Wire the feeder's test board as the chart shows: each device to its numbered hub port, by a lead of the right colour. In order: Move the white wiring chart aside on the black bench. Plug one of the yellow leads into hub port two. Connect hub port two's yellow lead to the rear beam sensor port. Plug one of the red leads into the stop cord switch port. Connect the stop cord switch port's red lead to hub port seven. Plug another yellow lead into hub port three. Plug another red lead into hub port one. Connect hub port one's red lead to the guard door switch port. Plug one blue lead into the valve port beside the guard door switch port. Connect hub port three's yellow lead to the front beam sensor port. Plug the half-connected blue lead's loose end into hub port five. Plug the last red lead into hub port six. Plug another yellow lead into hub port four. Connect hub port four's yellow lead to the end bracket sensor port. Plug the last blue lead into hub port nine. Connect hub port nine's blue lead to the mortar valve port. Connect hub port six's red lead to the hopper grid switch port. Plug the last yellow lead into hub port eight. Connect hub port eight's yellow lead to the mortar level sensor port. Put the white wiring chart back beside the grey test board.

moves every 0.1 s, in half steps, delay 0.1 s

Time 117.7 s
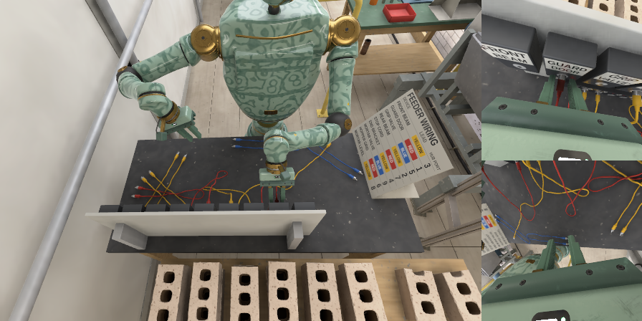C559 R447668375534594502406534495026e385642427 L514695321499576435400501502025e576675389

L500498504
L500494509
L500486515
L499472532
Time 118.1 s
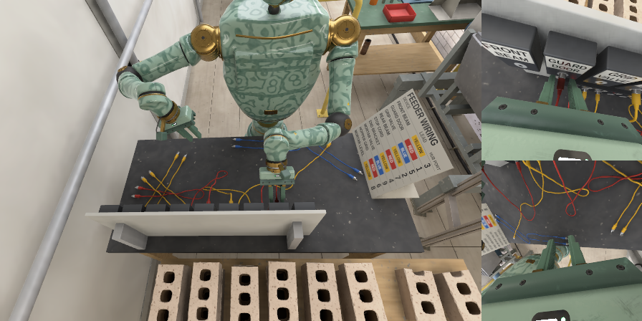C559 R447668375534594502406534495026e385642427 L515694322499576435400501502025e576675390

L500462550e497512512
L502460571e491524520
L507466584500498500507e483538534
L520486585500494500500e486552548
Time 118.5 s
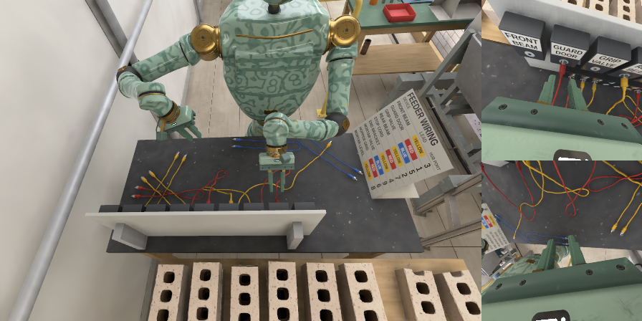C559 R447668375534594502406534495026e385641427 L515687334499575434400500502025e576678393

L533510580499490497500e496558559
L551538572497486497500e520558565
L565556565496482498500e542554568
L575562559498478499500e553546569
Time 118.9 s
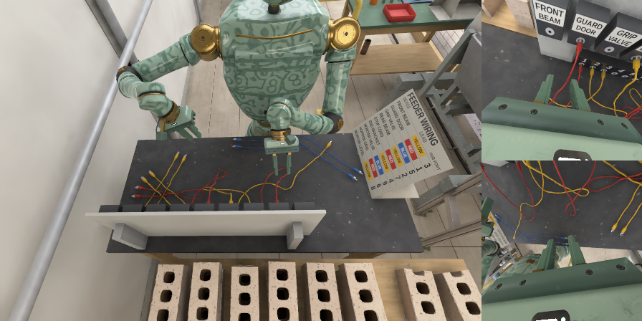C559 R447668375534594502406534495026e385641427 L523691350503575433400500495032e576689404

L584558552501474498500e554538567
L593550542504472500500e548532565
L600542535508468501500e543528567
L610534528510466502500e538522564
